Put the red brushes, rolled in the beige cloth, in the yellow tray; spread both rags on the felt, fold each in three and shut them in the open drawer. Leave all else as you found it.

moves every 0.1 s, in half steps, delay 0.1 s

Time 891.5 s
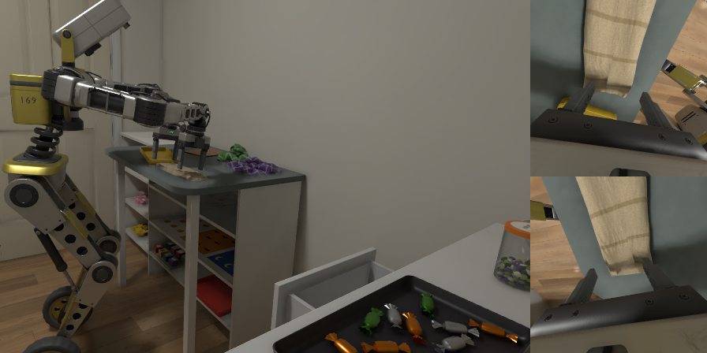C513 R438575587489599491572514568080e420518524 L404574620489599491428486433080e372511686

R493522494 L489518494
R483508486 L484506488
R480500481 L483500484
R480500481 L481498484
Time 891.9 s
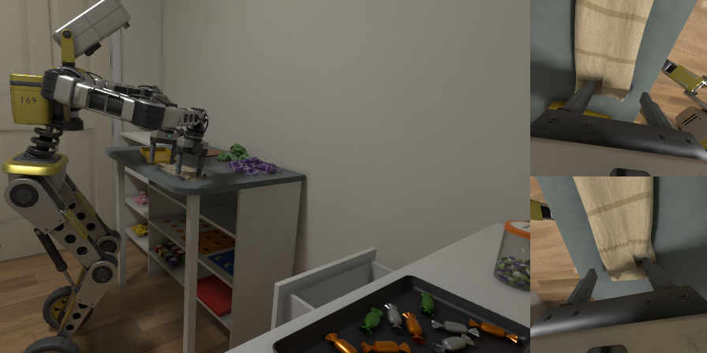C513 R436579585489599492572513568080e419520522 L402577619489599491428486433080e372513686

R479500483 L481500484
R477500483 L481500484
R478498481 L481498484
R478498481 L481498484
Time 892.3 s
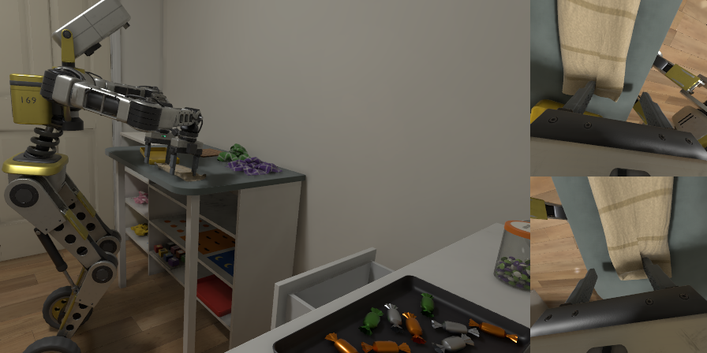C513 R431579582490599492572513568080e418521517 L398577615489599491428486432080e373514685

R478498479 L481498484
R480500481 L481498484
R486500489 L488498489
R495500497
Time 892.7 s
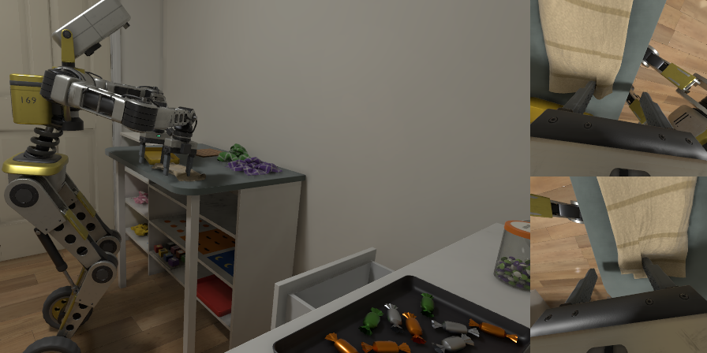C513 R427578578490599492572513568080e416521512 L394577612489599491428486432080e374514683

L500500500
hold
R500500498500500502500 L498500500498500502500
R497498495492500510500 L497500497492500508500
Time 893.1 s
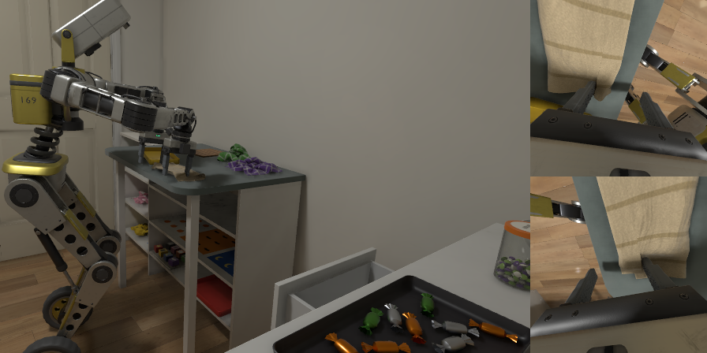C513 R427578577489599492572514568080e416521512 L394576611489599491427486433080e374514683

R492496492484500517500 L493500494486500517500
R490496492481500520500 L492500492481500520500
R488496489483500523500 L490500490481500520500
R481498484484500519500 L487502487484500519500
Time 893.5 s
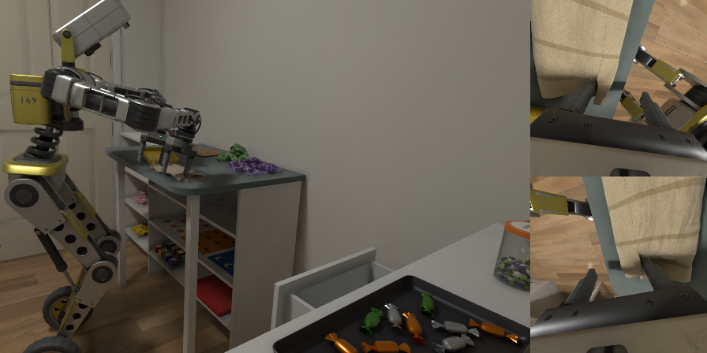C513 R425578576477596481570529565080e417521516 L392576610478596480430470435080e373517685

R476500478486500515500e503492505 L481506484488500516500
R476502478e500486490 L482506482494500509500
R480502481497500503500e499486485 L483504484
R482502482 L483502486
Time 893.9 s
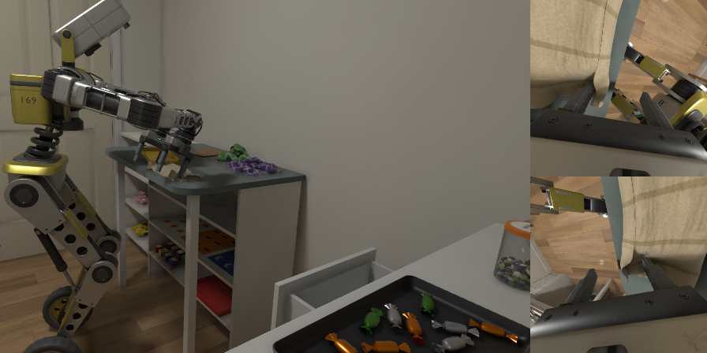C513 R421577572469592474567540563080e418519517 L389577607469591474433459438080e372521685

R483502484 L485502486
hold
R495502497 L497500495
hold
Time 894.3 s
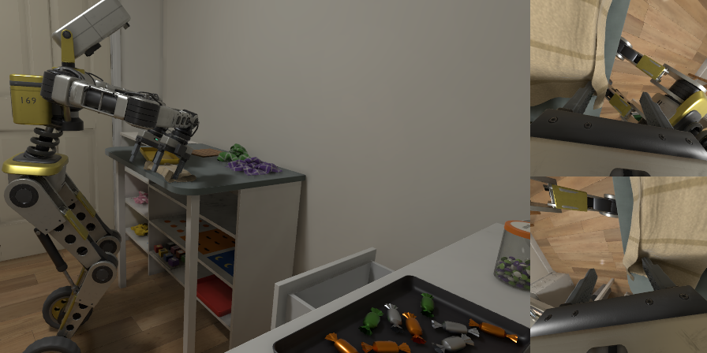C513 R418577569469591474567540563080e417518514 L386578604469592474433460437080e372522684

R498502498
hold
R500502500500500500500
R496494499503500495500 L500492498503500495500
R492488498508500490500 L501486496508500490500
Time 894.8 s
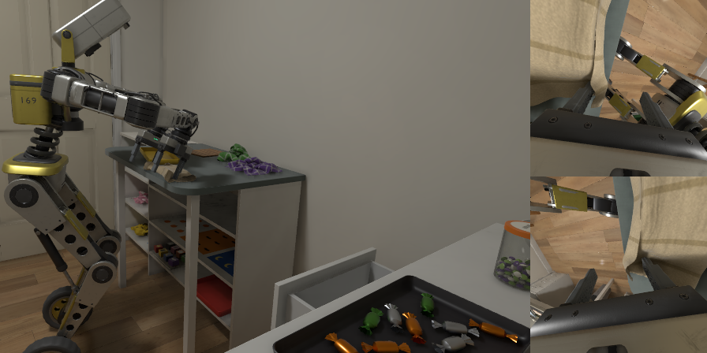C513 R418577569469592475567540563080e417518514 L386577604469592474433460437080e372522684

R483492494511500486500 L494490489511500486500
R472502490511502486500 L488502481514500485500
R466508486511500486500 L483508476513500487500
R466508486513500487500 L481508473511500486500
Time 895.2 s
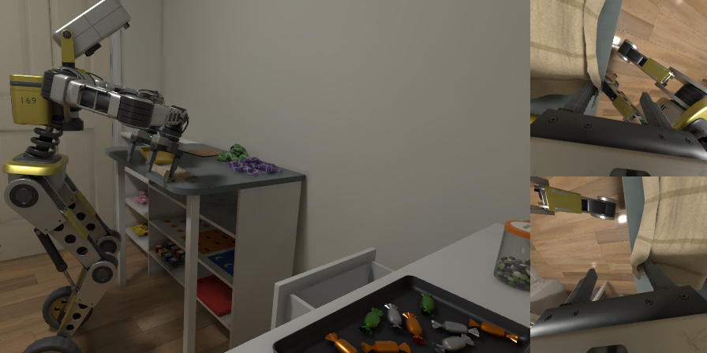C513 R414576568477596481570530565080e415518508 L385576602478596481430471435080e375518681

R466510486511500488500 L481510473509500486500
R468512487509500488500 L481512473509500488500
R468516487508500490500 L482514471508500490500e519494459
R470514487508500492500 L481514473508500492500e517496459
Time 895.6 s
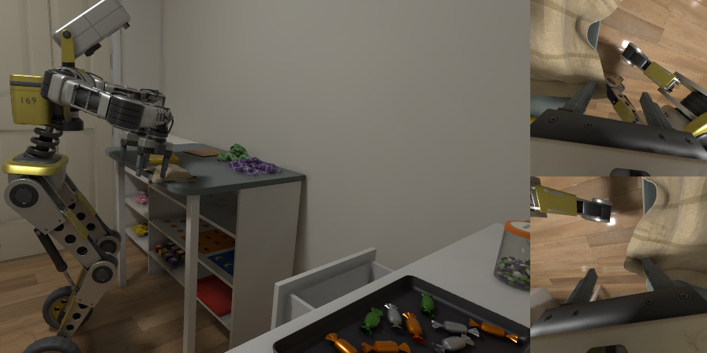C513 R406579565488599490573516567080e411518499 L381579595488599489428484433080e379517674

R481508492505500495500 L487508483506500493500e511494476
R493504496 Le504498491
L502500500500500500500
R500500500500500500500
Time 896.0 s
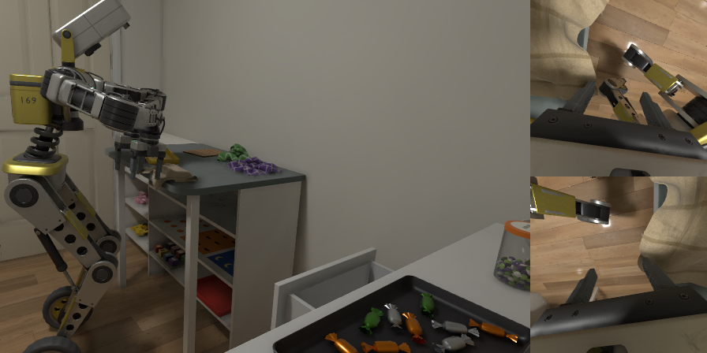C513 R403580563491599493573511567080e408519495 L379580592492599493427490432080e382516668

hold
hold
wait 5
R509478498502500498500 L505480503502502498508
R517458498503502497500 L511460505503502497515
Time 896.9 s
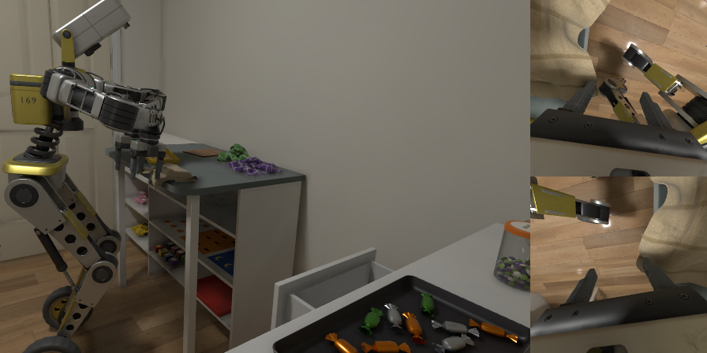C513 R403580563491599493573511567080e408519495 L379580592492599493427489432080e382516668

R521448496503502495500 L514450503503502497500
R525450497503502495503 L517452506503502497504
R544460497503502497500 L532464511505502497500
R562472499503504497503 L546478516505502495505
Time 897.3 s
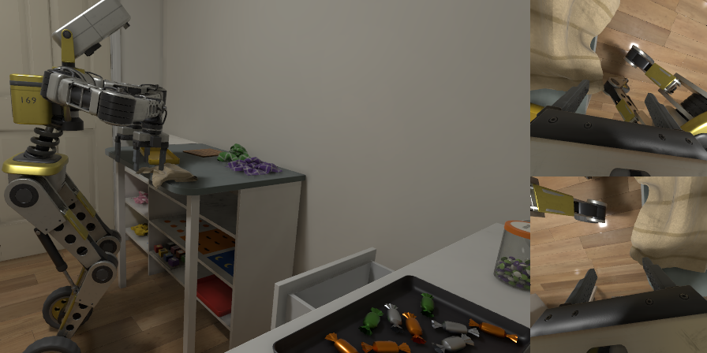C513 R406572563494600495574508567081e407514493 L381572593494600495426492433099e382511668

R572476499503504495500 L553484520503504495500
R572476499505502495504 L555484520503504495504
R572476499505502495500 L555486520505504495500
R572480499503504495503 L555488518
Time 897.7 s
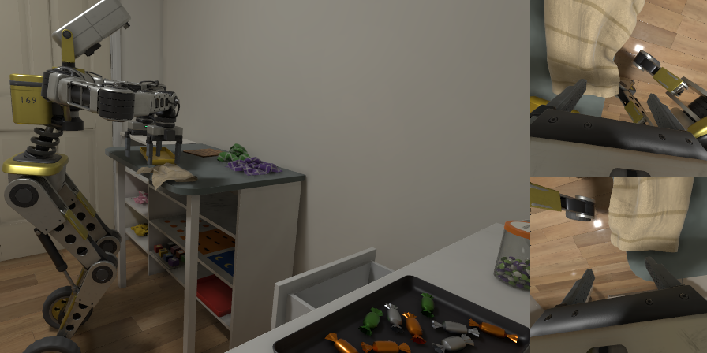C513 R421565562498600498576503565090e407512493 L392566597498600498424497435108e382507670

R568488497 L554492514503502497500
R565496492500500498503 L553500512500502498500
R563500491 L552504507
R561500491500500498504 L552506507
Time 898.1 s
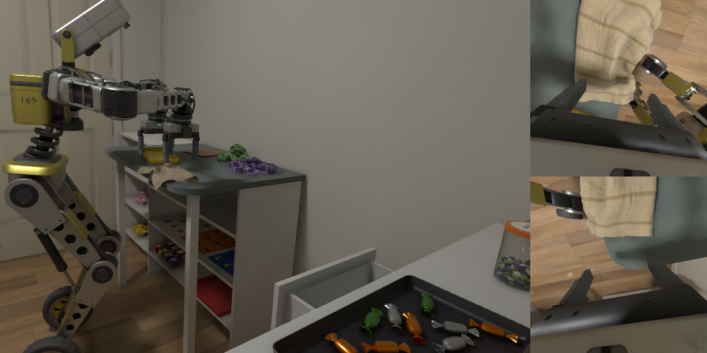C513 R434562562499600500577500564096e409511495 L402565600500600500423500436108e382506669

R561500491 L552504507500502498500
R559500493 L548504506
R538500496500500500500 L530502505
L512500503500500500500
